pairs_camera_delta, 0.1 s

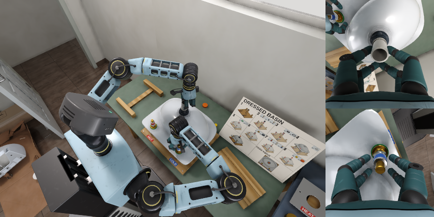R 86 202 905, 7 58 81, -97 22 -7, 38, tips 19 -27 131, 19 27 131, -19 27 131, -19 -27 131. L 134 -25 882, 7 58 81, -16 -79 58, 24, tips 19 20 130, 19 -20 130, -19 -6 126, -19 4 125. Base. Camera 1013, -7 -58 -81

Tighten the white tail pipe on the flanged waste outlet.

R: position x=+0 y=+0 z=+0 grip=-1 thumb thumb_x=+0 thumb_y=+0 thumb_z=+0 index index_x=+0 index_y=+0 index_z=+0 middle middle_x=+0 middle_y=+0 middle_z=+0 ring ring_x=+0 ring_y=+0 ring_z=+0 | L: position x=-1 y=+9 z=-7 rotation rx=+2.6 ry=+21.2 rz=+29.6 grip=-15 thumb thumb_x=+0 thumb_y=-23 thumb_z=-9 index index_x=+0 index_y=+34 index_z=-17 middle middle_x=+0 middle_y=+18 middle_z=-10 ring ring_x=+0 ring_y=-18 ring_z=-10 | base forward=+0 left=+0 turn_left=+0.0
